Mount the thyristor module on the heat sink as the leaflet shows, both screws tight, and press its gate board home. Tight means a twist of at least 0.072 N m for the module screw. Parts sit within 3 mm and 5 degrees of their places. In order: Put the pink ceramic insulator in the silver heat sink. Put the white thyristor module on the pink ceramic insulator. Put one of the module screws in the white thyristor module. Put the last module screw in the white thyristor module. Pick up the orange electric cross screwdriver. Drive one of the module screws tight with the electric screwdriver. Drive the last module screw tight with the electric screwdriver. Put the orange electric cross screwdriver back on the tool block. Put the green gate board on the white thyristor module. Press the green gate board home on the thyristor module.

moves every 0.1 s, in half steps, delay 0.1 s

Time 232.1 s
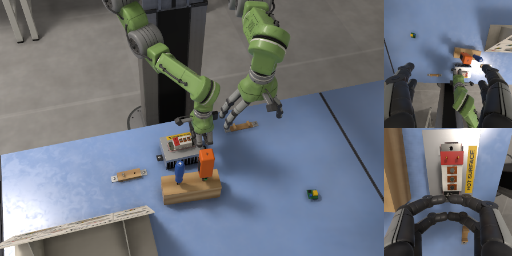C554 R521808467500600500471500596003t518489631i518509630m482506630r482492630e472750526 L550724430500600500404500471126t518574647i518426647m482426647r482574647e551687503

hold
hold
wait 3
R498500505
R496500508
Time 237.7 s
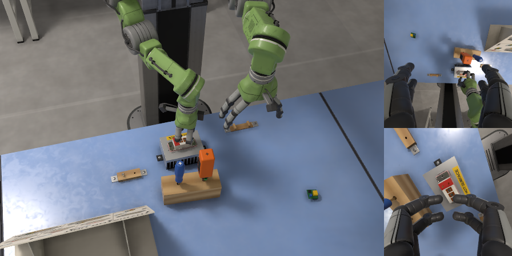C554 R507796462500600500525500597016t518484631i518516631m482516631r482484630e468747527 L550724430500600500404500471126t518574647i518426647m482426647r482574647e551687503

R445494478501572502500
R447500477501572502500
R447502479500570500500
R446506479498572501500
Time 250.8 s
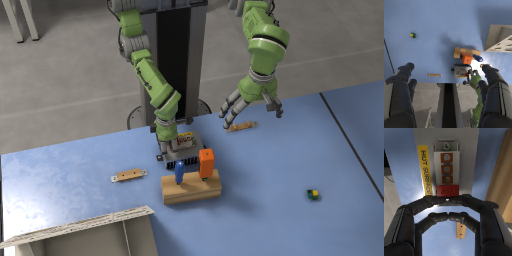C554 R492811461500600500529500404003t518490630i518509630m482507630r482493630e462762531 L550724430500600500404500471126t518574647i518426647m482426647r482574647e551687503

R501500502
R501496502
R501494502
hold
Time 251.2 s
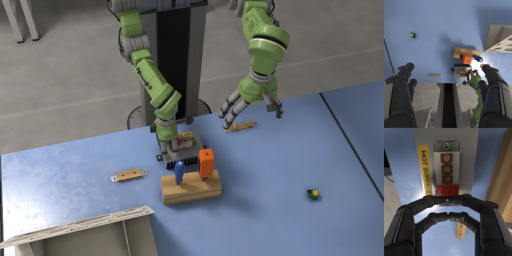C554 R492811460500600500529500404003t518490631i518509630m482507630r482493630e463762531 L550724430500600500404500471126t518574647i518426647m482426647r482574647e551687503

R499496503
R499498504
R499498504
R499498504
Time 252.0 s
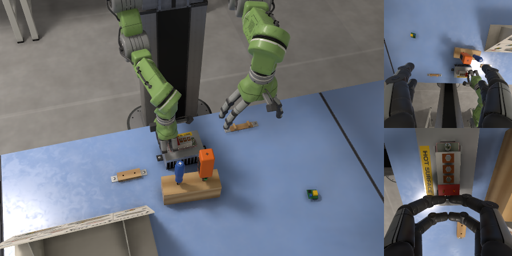C554 R492810461500600500529500404003t518490631i518509630m482507630r482493630e462762531 L550724430500600500404500471126t518574647i518426647m482426647r482574647e551687503

R502498499
R502500499
R500500500
hold
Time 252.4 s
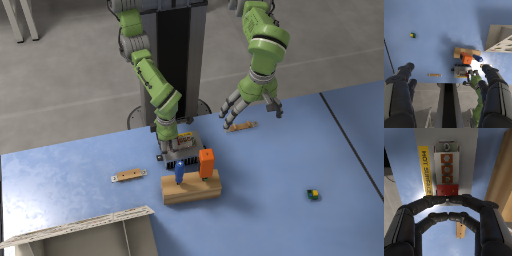C554 R492810460500600500529500404003t518490631i518509630m482507630r482493630e463762531 L550724430500600500404500471126t518574647i518426647m482426647r482574647e551687503

hold
hold
hold
hold
R503498501
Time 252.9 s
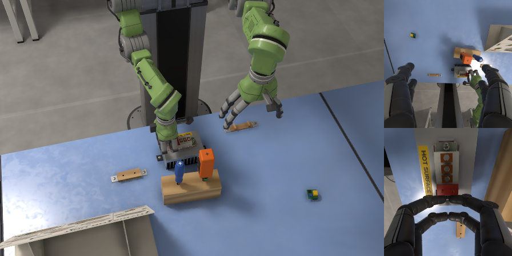C554 R492810460500600500529500404003t518490631i518509630m482507630r482493630e462762531 L550724430500600500404500471126t518574647i518426647m482426647r482574647e551687503

R502498499
R502498499
R502498499
hold
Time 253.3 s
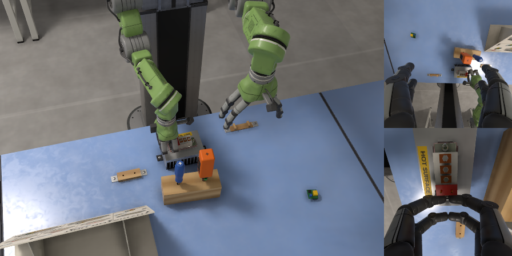C554 R493810460500600500529500404003t518490631i518509631m482507630r482493630e463762530 L550724430500600500404500471126t518574647i518426647m482426647r482574647e551687503

R499498503
hold
R499500504
hold
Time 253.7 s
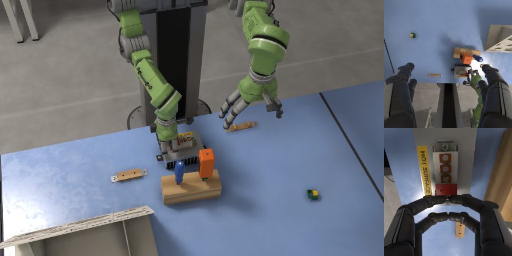C554 R492810460500600500529500404003t518490631i518509630m482507630r482493630e463762530 L550724430500600500404500471126t518574647i518426647m482426647r482574647e551687503

R499502503
R501502502
R501502502
R499502503
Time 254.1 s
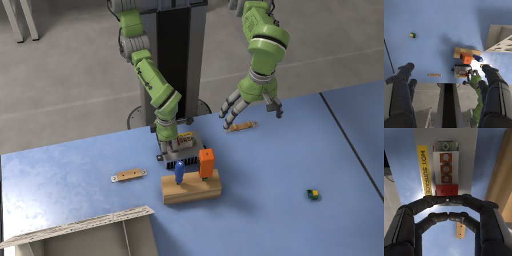C554 R492811460500600500529500404003t518490631i518509631m482507630r482493630e463762530 L550724430500600500404500471126t518574647i518426647m482426647r482574647e551687503

R499502503
hold
R501500502
hold
hold
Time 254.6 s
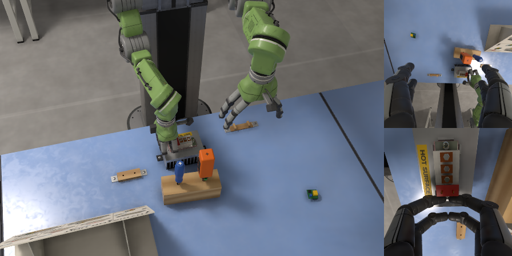C554 R492812460500600500529500404003t518490631i518509631m482507630r482493630e462762531 L550724430500600500404500471126t518574647i518426647m482426647r482574647e551687503

Ri500499500
R501500502t500501500
Rt500499500i500501500m500501500r500499500
R501496502t500498500i500502500m500502500r500498500
R501488502t500497500i500503500m500503500r500497500
R501480502t500494500i500506500m500508500r500493500
R501470502t500496500r500493501
R501460502
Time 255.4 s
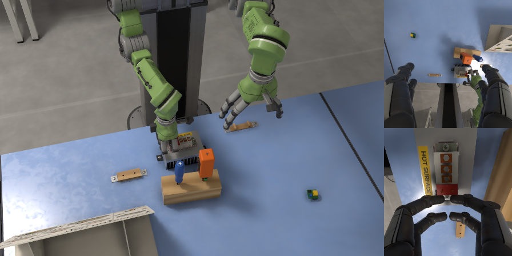C554 R492809460500600500529500404012t518485631i518513631m482512630r482488630e463761530 L550724430500600500404500471126t518574647i518426647m482426647r482574647e551687503

R499458503
R499462503r500499500
R501478502
hold
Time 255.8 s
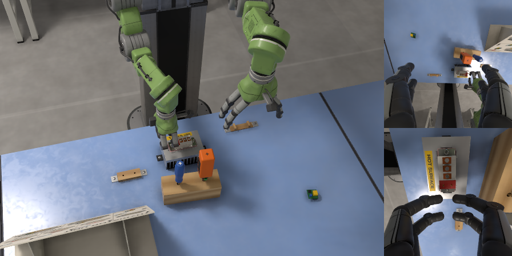C554 R492800460500600500529499404016t518484631i518516631m482516630r482484631e463759529 L550724430500600500404500471126t518574647i518426647m482426647r482574647e551687503

hold
hold
hold
hold
R470502505 L489516504500484500500t500494500i500506500m500506500r500494500
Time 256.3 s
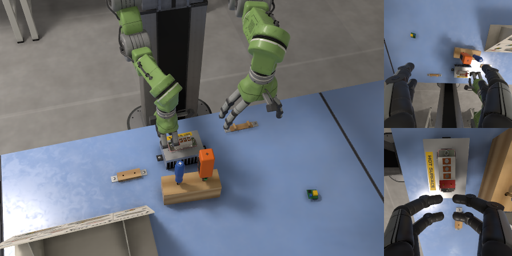C554 R492800460500600500529500404016t518484631i518516631m482516630r482484631e463759529 L550724430500600500404500471126t518574647i518426647m482426647r482574647e551687503

R438506506 L476536505500466500500t500489500i500511500m500511500r500489500
R415510506 L469546503500454500500t500489500i500512500m500512500r500488500
R400512505e479498525 L465548502500446500500t500491500i500511500m500511500r500489500e484544497
R394514507e483498523 L463554503500440500500t500494500i500511500m500511500r500489500e484540502
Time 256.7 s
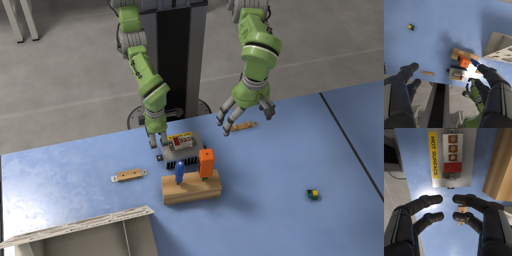C554 R478802461501600500529500404016t518484631i518516631m482516630r482484631e459759534 L545732430500600501416500446108t518562647i518438647m482438647r482562647e548696502

R394514507e487500517 L463556503498436501500t500495500i500511500m500511500r500489500e482540502
R394514507e489502510 L465558502498432501500t500495500i500511500m500511500r500489500e482540502
R398514506e491500503 L462556501500430500500t500493500i500511500m500511500r500489500e481542501
R407512507e493498498 L465556502500434500500t500492500i500511500m500511500r500489500e482546498
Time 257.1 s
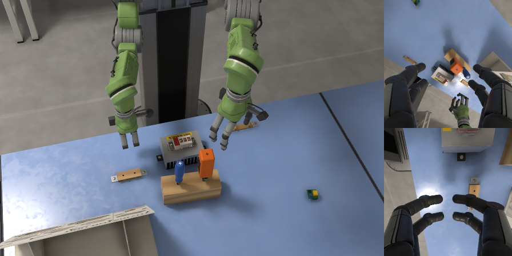C554 R455805462501600500529500404016t518484631i518516631m482516630r482484631e456759537 L536744430500600500451500413088t518555647i518451647m482451647r482549647e544705503

R415510506 L465552502498438501500t500491500i500505500m500505500r500495500
R429508505 L469548503498444501500t500491500i500505500m500505500r500495500
R444506504 L473542501500452500500t500491500
R469502503 L477536502500460500500t500499500i500508499m500508499r500492499
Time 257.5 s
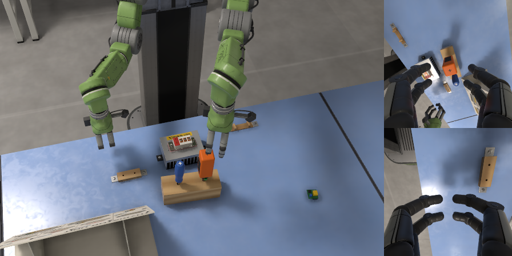C554 R439808462501600500529500404016t518484631i518516631m482516630r482484631e455759537 L529755429500600500489500401070t518545647i518459647m482459647r482541647e541713503

R491500503 L480530503498466501500t500487498i500524495m500524495r500476495
R501498502 L485524506498476501500t500498500i500502500m500502500r500498500
L491516505500484500500i500492501m500492501r500508501
L497508503500492500500
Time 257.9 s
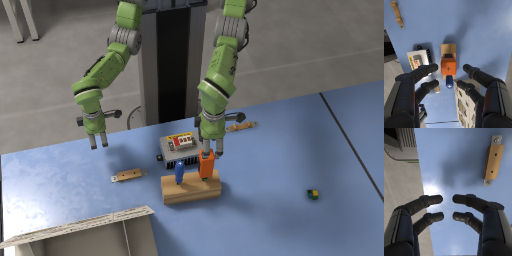C554 R434808463501600500529500404016t518484631i518516631m482516630r482484631e454759536 L525762429500600500515500401045t518535646i518474645m482474645r482526645e538718503

hold
L501498502
hold
hold
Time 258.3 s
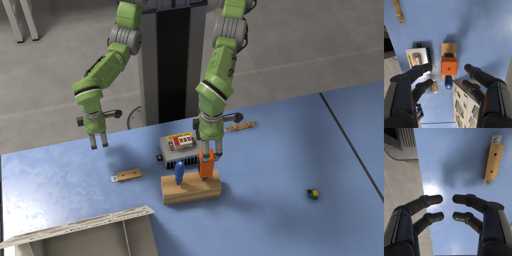C554 R434808463500600500529500404016t518484631i518516631m482516630r482484631e454759536 L524763429500600500518500402062t518539647i518461647m482461647r482539647e538719503

hold
hold
hold
L504496505
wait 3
L502528499
L504560499
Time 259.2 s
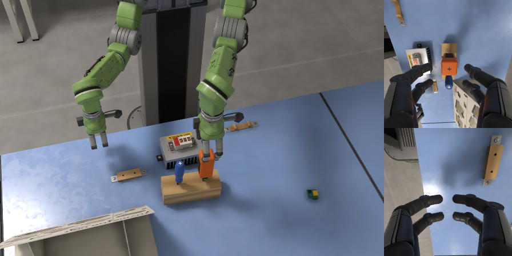C554 R434808463500600500529500404016t518484631i518516631m482516630r482484631e454759536 L524763429500600500518500402062t518539647i518461647m482461647r482539647e538719503

L504580501
L503582501
L501578502
R501498504 L501566502
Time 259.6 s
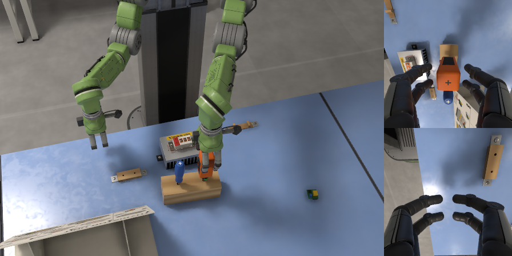C554 R434808462500600500529500404016t518484631i518516631m482516630r482484631e454759536 L525779429500600501518501402062t518539647i518461647m482461647r482539647e538726504

L501552504
L501540504
L501520504
L501504504498500501500
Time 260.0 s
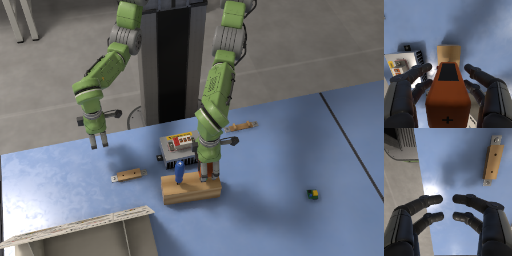C554 R435808463500600500529500404016t518484631i518516631m482516630r482484631e455759536 L525792429500600501518501402062t518539647i518461647m482461647r482539647e539730505

hold
hold
Lt500497500i500503500m500503500r500497500
Lt500495500i500505500m500505500r500495500
Lt500495500i500505500m500505500r500495500
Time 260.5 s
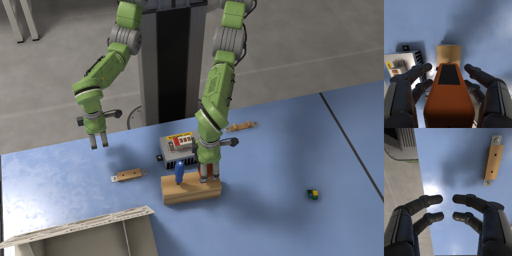C554 R435808463500600500529500404016t518484631i518516631m482516630r482484631e454759536 L524792429500600500518500402061t518539647i518461647m482461647r482539647e539730505

Lt500495500i500505500m500505500r500495500
Lt500494500i500505500m500505500r500495500
Lt500494500i500505500m500505500r500495500
Lt500494500i500505500m500505500r500495500
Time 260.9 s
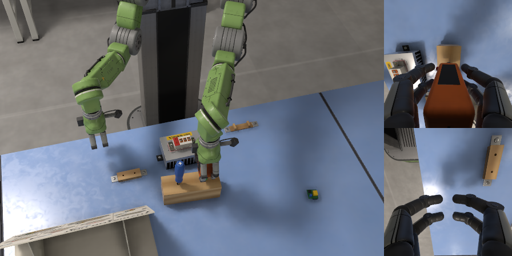C554 R435808463500600500529500404016t518484631i518516631m482516630r482484631e454759536 L524792429500600500518500402046t518531647i518468647m482468647r482532647e539730505

Lt500494500i500505500m500505500r500495500
Lt500499499i500505500m500505500r500495500
Li500501500m500505500r500499500
Lt500491497i500511497m500510497r500490497
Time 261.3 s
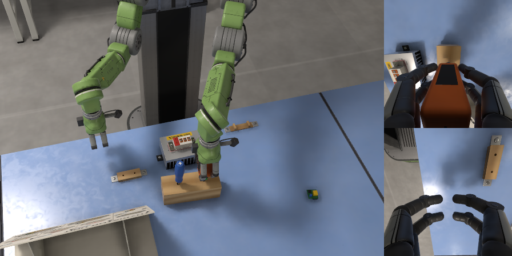C554 R435808463500600500529500404016t518484631i518516631m482516630r482484631e454759536 L524792429500600500518500402040t518528647i518472647m482473647r482528647e539730505

Lt500476492i500529489m500528489r500471489
Lt500465485i500544478m500543478r500455477
Lt500464483i500547474m500546474r500453474
Lt500466483
Li500547473
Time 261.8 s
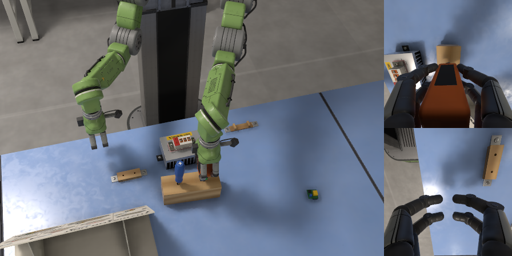C554 R435808463500600500529500404016t518484631i518516631m482516630r482484631e454759536 L525792429500600500518500402034t519523646i518473646m482475646r482526646e539730505

hold
hold
L501466504
L499432504
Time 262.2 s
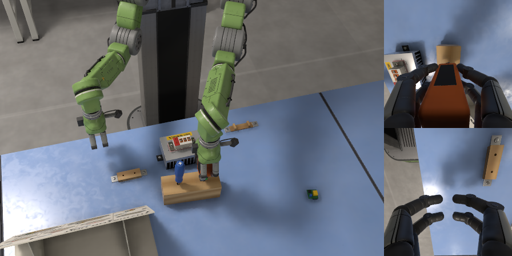C554 R435808463500600500529500404016t518484631i518516631m482516630r482484631e455759536 L525792429500600500518500402034t519523646i518473646m482475646r482526646e539730505

L499404504
L495398510
L474410533
L452436560
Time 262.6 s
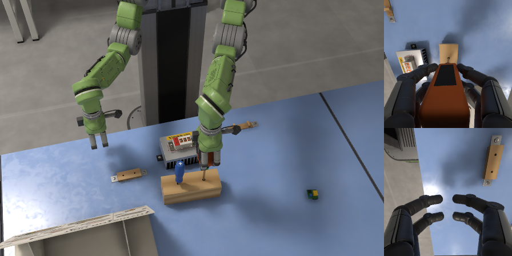C554 R435808463500600500529500404016t518484631i518516631m482516630r482484631e454759536 L523773430500600499519499402034t519523646i518473646m482475646r482526646e537726506

L438458580
L436470587
L438482587
L440492581
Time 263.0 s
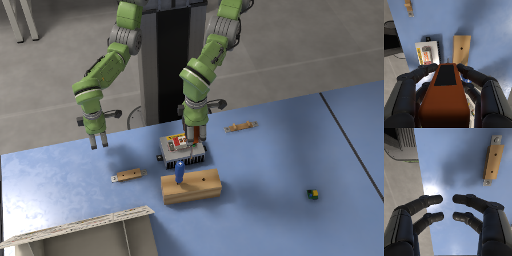C554 R434808463500600500529500404016t518484631i518516631m482516630r482484631e454759536 L512765445500600499519499402034t519523646i518473646m482475646r482526646e533728515

L444502567
L450512555
L464524536
L480530520
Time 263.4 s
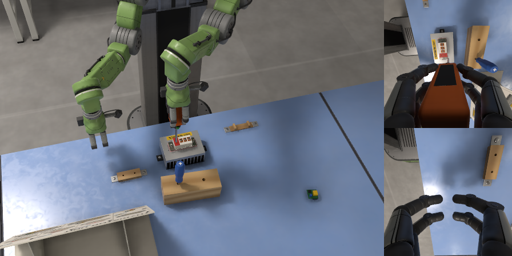C554 R435808463500600500529500404016t518484631i518516631m482516630r482484631e454759536 L499766459500600499519499402034t519523646i518473646m482475646r482526646e530731525

L493528509
L499520504
Le509466514
hold
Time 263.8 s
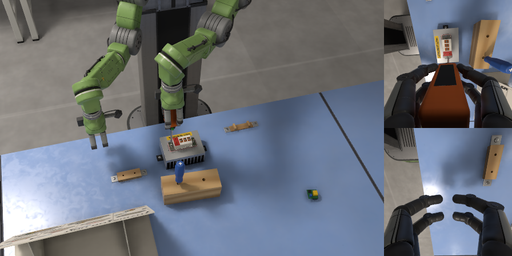C554 R435808463500600500529500404016t518484631i518516631m482516630r482484631e454759536 L496773462500600500518500402034t519523646i518473646m482475646r482526646e529736527

L501496504
hold
hold
Lt499468484i501547473m501545474
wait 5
L503500501501500502500i501547474m501545474r501454474
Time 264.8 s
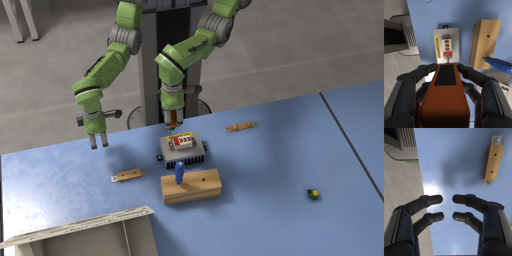C554 R435808463500600500529500404016t518484631i518516631m482516630r482484631e454759536 L496773462500600500518500402034t519523646i518473646m482475646r482526646e529736527

L503506501
L503510501503500501500
L501512502i501547474m501545474r501454474
L501512502i501547474m501545474r501454474
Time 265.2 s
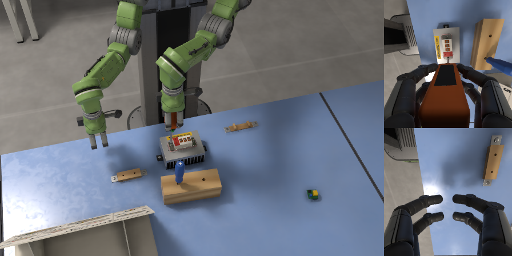C554 R435808463500600500529500404016t518484631i518516631m482516630r482484631e454759536 L497775461499600502518502402034t519523646i518473646m482475646r482526646e529737526

L501512504i501547474m501545474r501454474
L501510504t499468485i501547474m501545474r501454474
L501514504i501547474m501545474r501454474
Li501547474m501545475r501454474
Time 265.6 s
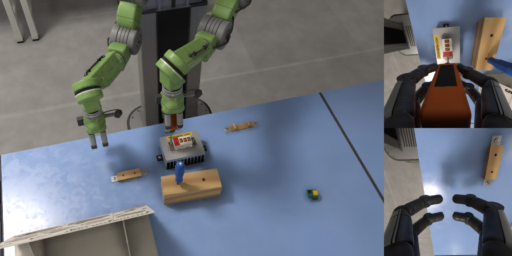C554 R435808463500600500529500404016t518484631i518516631m482516630r482484631e454759536 L496776461499600501518501402034t519523646i518473646m482475646r482526646e529738526

L503512503i501547474m501545475r501453474
Li501547474m501545475r501453474
L504510505i501547474m501545474r501453473
L504508505i501547474m501545474r501453473
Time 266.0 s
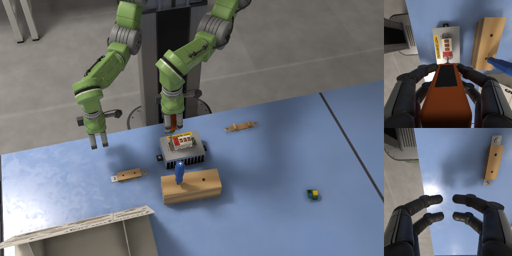C554 R435808463500600500529500404016t518484631i518516631m482516630r482484631e454759536 L496777461499600501518501402033t519523646i518473646m482475646r482526646e529738526

Li501547474m501545474r501453473
Li501547474m501545474r501453473
Li501547474m501545474r501453473
Li501547474m501545474r501453473
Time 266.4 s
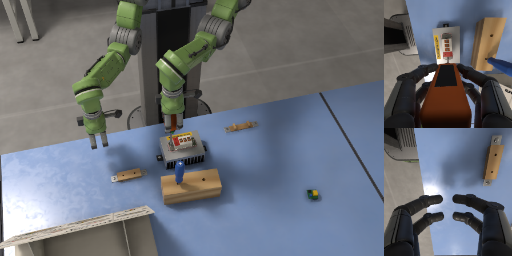C554 R435808463500600500529500404016t518484631i518516631m482516630r482484631e454759536 L496777461499600501518502402033t519523646i518473646m482475646r482526646e529738526

Li501547474m501545474r501453473
Li501547474m501545474r501453473
Li501547474m501545474r501453473
Li501547474m501545474r501453473
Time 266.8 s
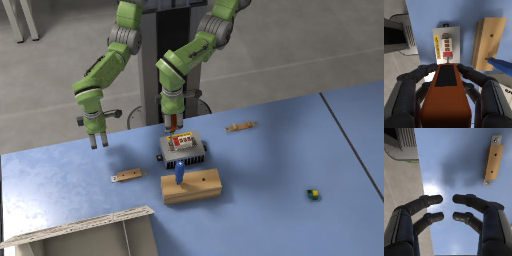C554 R435808463500600500529500404016t518484631i518516631m482516630r482484631e454759536 L496777461499600501518502402034t519523646i518473646m482475646r482526646e529739526

L501508504i501547474m501545474r501453473
Li501547474m501545474r501453473
Li501547474m501545474r501453473
Li501547474m501545474r501453473
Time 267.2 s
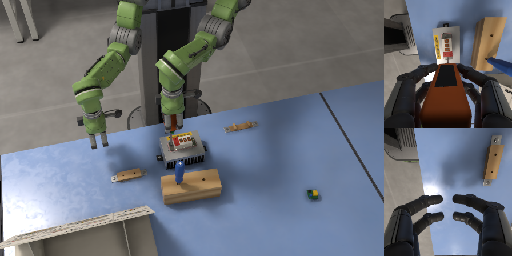C554 R435808463500600500529500404016t518484631i518516631m482516630r482484631e454759536 L496777461499600501518502402033t519523646i518473646m482475646r482526646e529739526

Li501547474m501545474r501453473
L504508505i501547474m501545474r501453473
Li501547474m501545474r501453473
Li501547474m501545474r501453473
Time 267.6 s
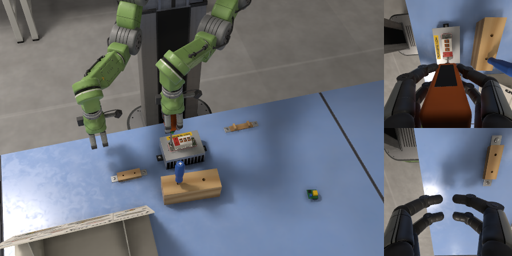C554 R435808463500600500529500404016t518484631i518516631m482516630r482484631e454759536 L496777461499600501518502402034t519523646i518473646m482475646r482526646e529739526

L501508504i501547474m501545474r501453473
Li501547474m502545474r501453473
Li502547474m502545474r502453473
Li502547474m502545474r502453473
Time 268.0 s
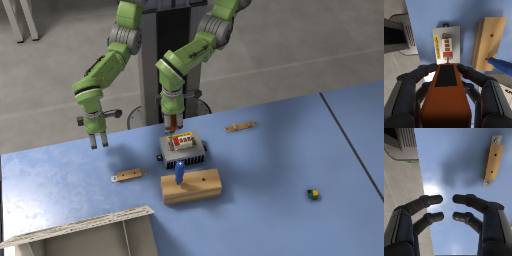C554 R435808463500600500529500404016t518484631i518516631m482516630r482484631e454759536 L496777461499600501519502402033t519523646i518473646m482475646r482526646e529739526

Li502547474m502545474r502453473
Li502547474m502545474r502453473
L504508505i502547474m502545474r502453473
Li502547474m502545474r502453473
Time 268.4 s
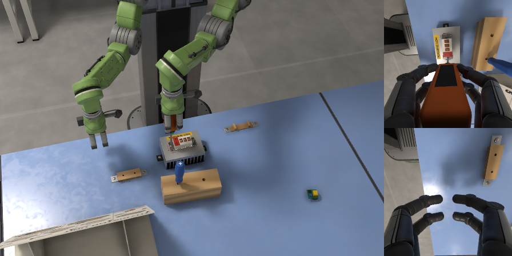C554 R435808463500600500529500404016t518484631i518516631m482516630r482484631e454759536 L496777461499600501518502402033t519523646i518473646m482475646r482526646e529739526

L501508504i502547474m502545474r502453473
L501508504i502547474m502545474r502453473
Li502547474m502545474r502453473
Li502547474m502545474r502453473
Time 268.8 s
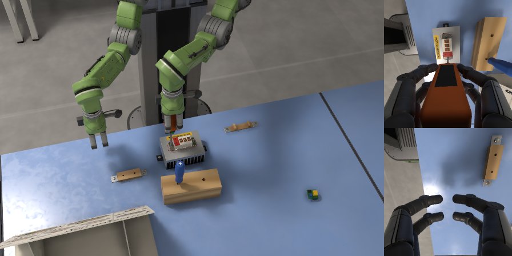C554 R435808463500600500529500404016t518484631i518516631m482516630r482484631e454759536 L496777461499600501519502402033t519523646i518473646m482475646r482526646e529739526

Li502547474m502545474r502453473
Li502547474m502545474r502453473
L502510506i502547474m502545474r502453473
Li502547474m502545474r502453473
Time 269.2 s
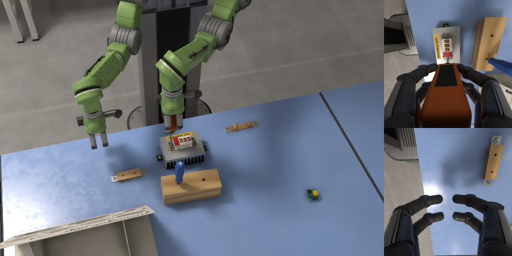C554 R435808463500600500529500404016t518484631i518516631m482516630r482484631e454759536 L496777461499600501519501402033t519523646i518473646m482475646r482526646e529739526

L503508503i502547474m502545474r502453473
L503508503i502547474m502545474r502453473
Li502547474m502545474r502453473
Li502547474m502545474r502453473
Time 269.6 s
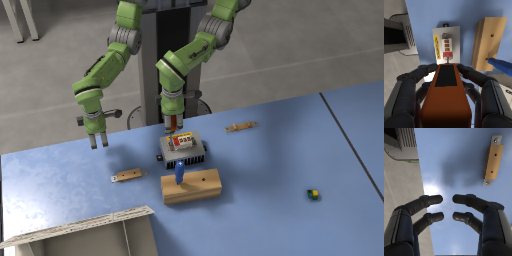C554 R435808463500600500529500404016t518484631i518516631m482516630r482484631e454759536 L496777461499600501519502402033t519523646i518473646m482475646r482526646e529739526

Li502547474m502545474r502453473
L502508506i502547474m502545474r502453472
Li502547474m502545474r502453472
Lt499469485i502547474m502545474r502453472
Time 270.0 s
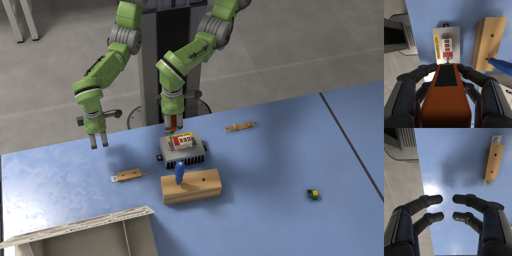C554 R435808463500600500529500404016t518484631i518516631m482516630r482484631e454759536 L496777461499600501519502402033t519523646i518473646m482475646r482526646e529739526

L501510504i502547474m502545474r502453473
Li502547474m502545474r502453473
Li502547474m502545474r502453473
Li502547474m502545474r502453473
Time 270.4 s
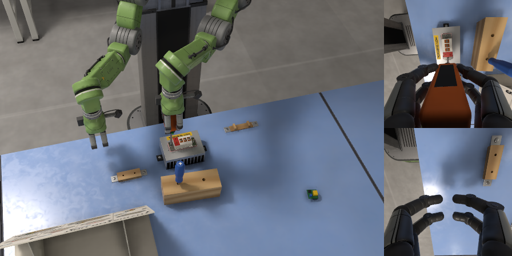C554 R435808463500600500529500404016t518484631i518516631m482516630r482484631e454759536 L496778461499600501519502402033t519523646i518473646m482475646r482526646e529739526

Li502547474m502545474r502453473
Lt499469486i502547474m502545474r502453473
Li502547474m502545474r502453473
Li502548474m502544474r502453473
